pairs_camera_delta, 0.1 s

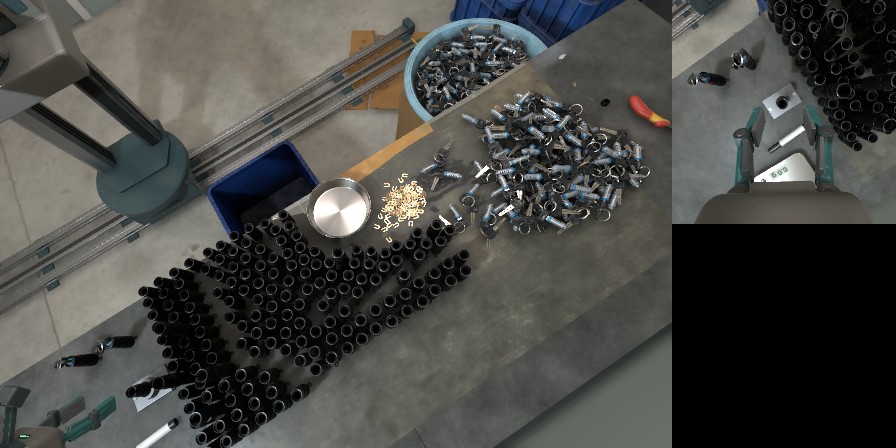R -422 316 595, 13 -8 99, 99 -7 -14, 50. Base. Camera 1541, -12 -31 -94

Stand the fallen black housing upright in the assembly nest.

done
